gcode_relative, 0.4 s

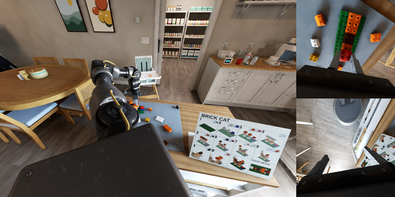R 364 -129 370, 0 0 -100, 0 100 0, 110. L 248 737 103, 0 0 -100, 33 95 0, 31. Base. Head 67 39. Camera 83 79 690, 30 72 -63, 92 -39 0

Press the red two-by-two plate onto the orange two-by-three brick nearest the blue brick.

T2 G91 G1 X-0.1 Y-1.5 Z-6.2 A0.0 B0.0 C-0.5 S0.0
